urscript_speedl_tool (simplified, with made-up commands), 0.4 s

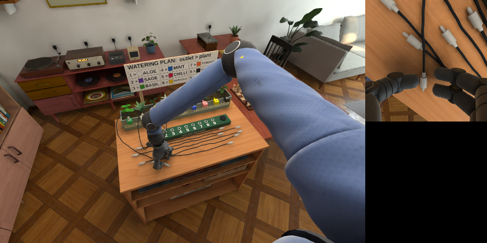R -112 891 508, 7 100 4, 47 -7 88, 22, tips 0 -23 159, 15 22 160, -15 22 160. Base. Camera 920, 0 73 68, 100 0 0

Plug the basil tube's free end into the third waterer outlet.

speedl(in_tool([0.005, -0.005, 0.010, 0.00, 0.08, -0.02]), a=5)
rq_move(217)
set_thumb([0.000, 0.000, 0.000])
set_index([0.000, 0.000, 0.000])
set_middle([0.000, 0.000, 0.000])
set_base([0.000, 0.000, 0.000])
